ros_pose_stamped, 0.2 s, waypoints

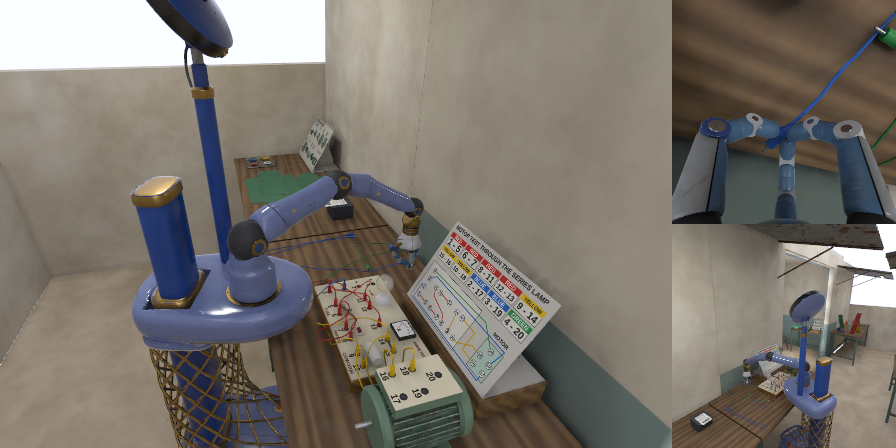R 566 354 54, 0 0 -100, -13 99 0, 7, tips 0 -14 132, 8 7 131, -6 8 131. Base. Camera 338 -886 909, -4 88 -48, 100 4 1
pose: {position: {x: 0.5662, y: 0.3536, z: 0.0537}, orientation: {x: -0.066, y: 0.998, z: -0.001, w: 0.000}}
gripper: {position: 0.0068}
thumb: {thumb_x: 0.0000, thumb_y: -0.0140, thumb_z: 0.1321}
index: {index_x: 0.0077, index_y: 0.0074, index_z: 0.1310}
middle: {middle_x: -0.0056, middle_y: 0.0075, middle_z: 0.1306}
base: {forward: 0.0000, left: 0.0000, turn_left: 0.000}

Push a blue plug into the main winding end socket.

pose: {position: {x: 0.5653, y: 0.3531, z: 0.0554}, orientation: {x: -0.066, y: 0.998, z: -0.001, w: 0.000}}
gripper: {position: 0.0000}
thumb: {thumb_x: 0.0000, thumb_y: -0.0055, thumb_z: 0.1280}
index: {index_x: 0.0012, index_y: 0.0004, index_z: 0.1255}
middle: {middle_x: -0.0010, middle_y: 0.0005, middle_z: 0.1255}
